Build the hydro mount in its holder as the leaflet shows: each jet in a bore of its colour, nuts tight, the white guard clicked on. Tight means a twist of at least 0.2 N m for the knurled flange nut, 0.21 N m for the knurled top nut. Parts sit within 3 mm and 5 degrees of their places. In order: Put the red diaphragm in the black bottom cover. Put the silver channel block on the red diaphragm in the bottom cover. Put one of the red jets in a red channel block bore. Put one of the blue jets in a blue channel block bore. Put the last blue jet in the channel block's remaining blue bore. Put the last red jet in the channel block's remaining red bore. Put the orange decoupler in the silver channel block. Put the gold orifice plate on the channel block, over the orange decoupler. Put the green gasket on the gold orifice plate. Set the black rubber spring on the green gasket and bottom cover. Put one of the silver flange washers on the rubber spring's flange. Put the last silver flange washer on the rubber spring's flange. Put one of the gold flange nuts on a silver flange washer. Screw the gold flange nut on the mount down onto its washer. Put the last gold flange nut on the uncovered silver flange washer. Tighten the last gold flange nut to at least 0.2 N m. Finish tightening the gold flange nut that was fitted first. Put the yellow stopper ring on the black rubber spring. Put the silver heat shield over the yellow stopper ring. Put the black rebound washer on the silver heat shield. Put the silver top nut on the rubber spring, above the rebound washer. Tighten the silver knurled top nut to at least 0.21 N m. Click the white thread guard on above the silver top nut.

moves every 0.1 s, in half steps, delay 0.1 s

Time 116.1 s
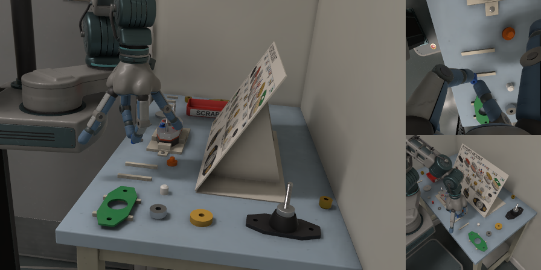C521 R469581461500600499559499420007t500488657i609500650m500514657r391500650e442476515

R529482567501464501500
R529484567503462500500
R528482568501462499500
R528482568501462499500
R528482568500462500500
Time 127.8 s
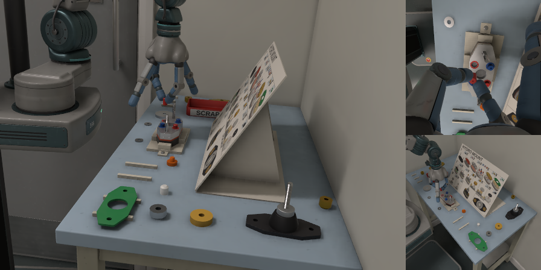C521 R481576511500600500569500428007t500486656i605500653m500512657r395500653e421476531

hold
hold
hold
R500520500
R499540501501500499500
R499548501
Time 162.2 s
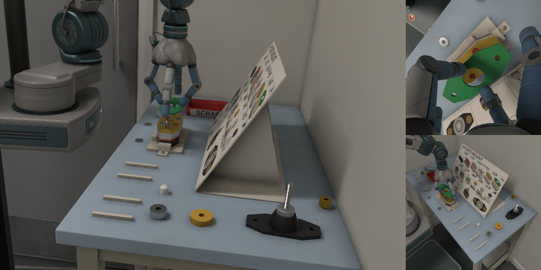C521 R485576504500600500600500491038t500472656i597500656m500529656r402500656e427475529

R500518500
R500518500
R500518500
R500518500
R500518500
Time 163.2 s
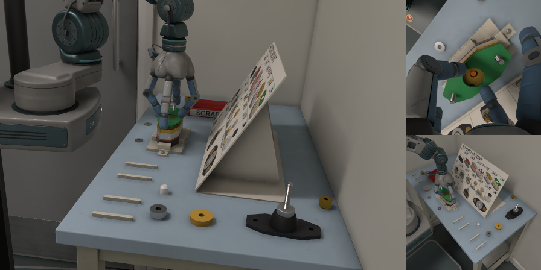C521 R484584505500600500600500491038t500472656i597500656m500529656r402500656e431476527

hold
R500504500
R500514500e504508496
R500516500
hold
hold
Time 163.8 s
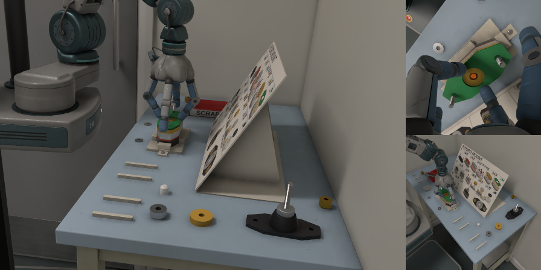C521 R484586505500600500600500491038t500472656i597500656m500529656r402500656e432477527

hold
Rt500511495i503500499m500482492r498500499
Rt500504498i513500493m500491496r488500493
Rt500496501i521500487m500502501r482500489
Rt500494502i518500488m500506502r481500488
Rt500493502i512500491m500507502r483500488
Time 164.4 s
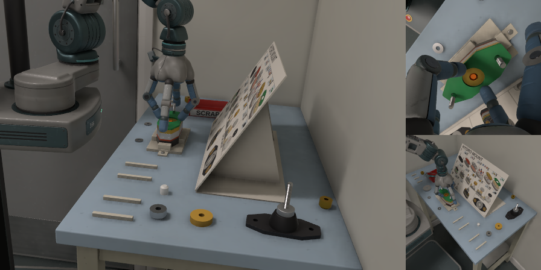C521 R484586505500600500600500491038t500471656i608500651m500528656r393500651e432477527

Rt500496501i508500493r489500491
Ri506500494
Rm500501500
hold
hold
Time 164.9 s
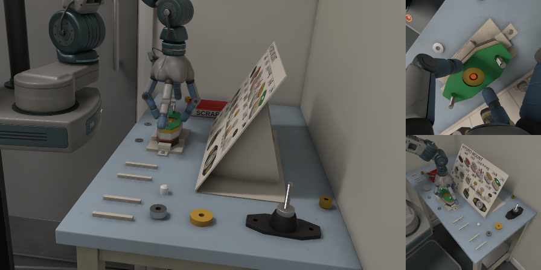C521 R484586505500600500600500491051t500465658i623500638m500535658r376500638e432477527

R503478497
R509456489500504500500t500501500m500499500
R520442466500510500500t500505499i500500501m500493498r501500501
R533438445500516500500t500501500m500499500r500500499
R546438427500520500500t500506498i499500501m500491497r501500501
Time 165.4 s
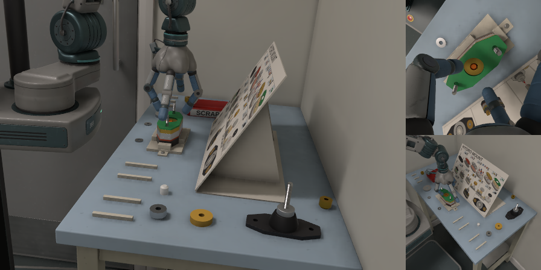C521 R487577500500600500599500486045t500468657i624500638m500532657r376500638e431476527

R550438420500524500500t500499500i500500499m500501500r499500499
R553438417501526501500i500500499m500502501
R553438417500524500500i501500499
R553440417500524500500i500500501m500502501
R553440417500524500500i501500500
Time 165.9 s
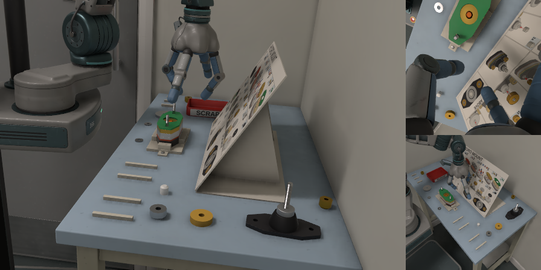C521 R501560480500600500594500466046t500467657i624500638m500532657r376500638e444477518

R552440416500526500500
R552440416500526500500
R552438416500524500500
R555440416500524500500
R556444414500526500500
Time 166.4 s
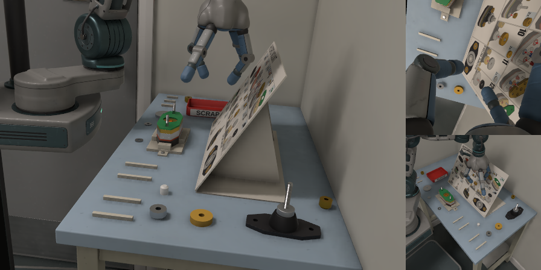C521 R513546461500600500585500448046t500467657i625500638m500532657r375500638e457480506

R555452413500526500500
R558478407499528499500
R559504403499528499500
R562528406500528500500
R559542409501528499500e566556413
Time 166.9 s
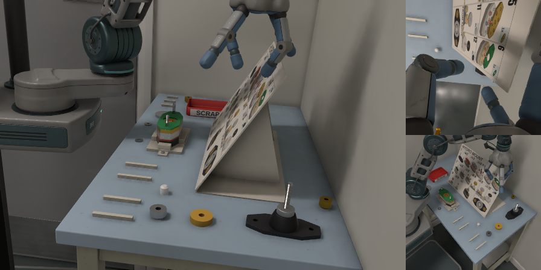C521 R529537435499600500568500427046t500467657i625500638m500532657r375500638e478489478

R558552410500526497500
R555560416499524499500
R547572426499522499500
R537584441500518497500
R526594466500510497500
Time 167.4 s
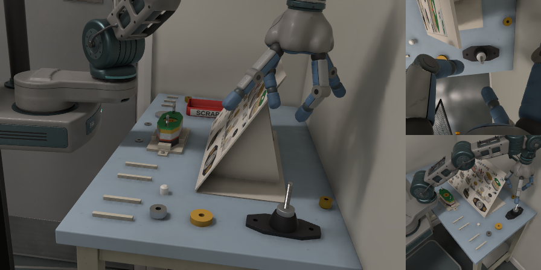C521 R541550415499600500552501414046t500467657i625500638m500532657r375500638e489501461

R514600483499504499500e510530499
R507590493499502499500e497510500
R504566496499502499500
R503536497
hold
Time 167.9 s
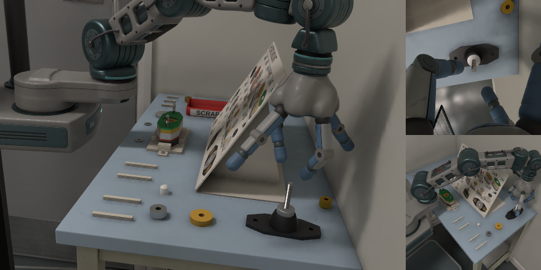C521 R545573410499600500547501412046t500467657i625500638m500532657r375500638e492508458

hold
hold
hold
R499514501
R499530501
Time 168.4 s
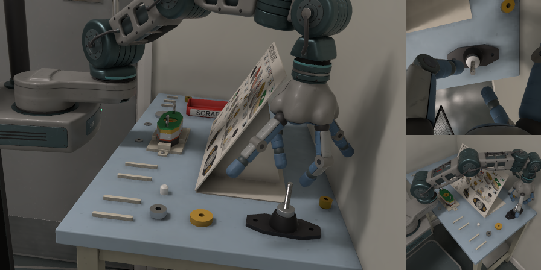C521 R545574410500600500547500412046t500467657i625500638m500532657r375500638e492508458

R500548500
R500560500
R497562500
R497558500
R500544500
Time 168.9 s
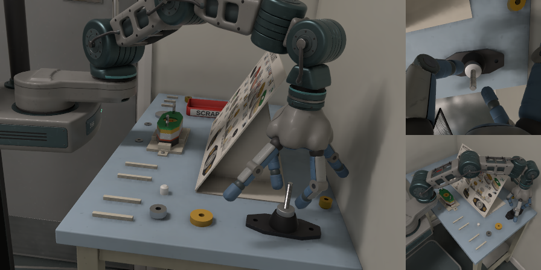C521 R545588410500600500547501412046t500467657i625500638m500532657r375500638e493512458

R501532501
R500516500
hold
hold
Rt500504500m500495500
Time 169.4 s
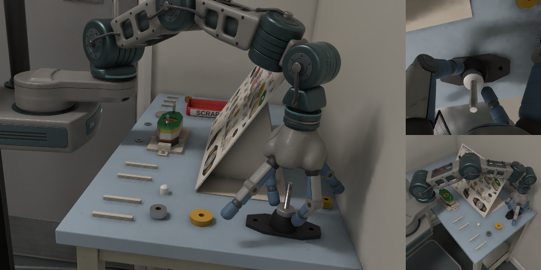C521 R545594410500600500547500412046t500467657i625500638m500532657r375500638e493514458

hold
Rt500504500m500495500
Rt500504500m500495500
Rt500504500m500495500
Rt500504500m500495500
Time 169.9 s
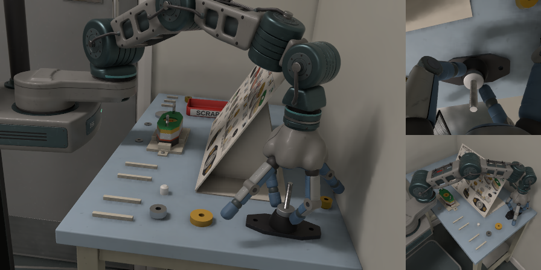C521 R545594410500600500547500412033t500474657i625500638m500526658r375500638e493514458

Rt500504500m500499500
Rt500499500m500499499
Rt500504498i498500501m500492496r502500502
Ri496500503m500490496r504500504
Ri495500505r505500504
Ri495500504m500493498r504500504
Ri495500504r503500503
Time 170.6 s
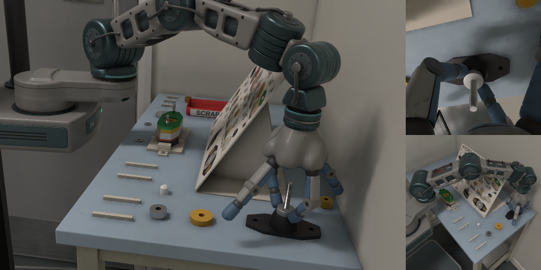C521 R545594410500600500547500412028t500476657i621500641m500523657r380500641e493514458

Ri495500504r505500504
Ri495500504m500493497r502500502
hold
Rr501500500
R500498500r500500499
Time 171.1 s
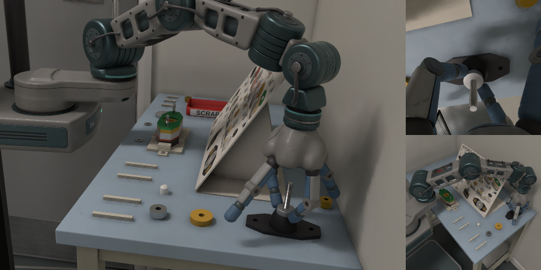C521 R545594410500600500547500412028t500476657i614500647m500523657r383500644e493514458

R500486500r501500500
R499470501r503500502
R499446501t500505498i499500501m500492497
R496428501t500506498i497500502m500491496r504500503e491482508
R494412500500502500500t500507497m500490495r504500503e490472504
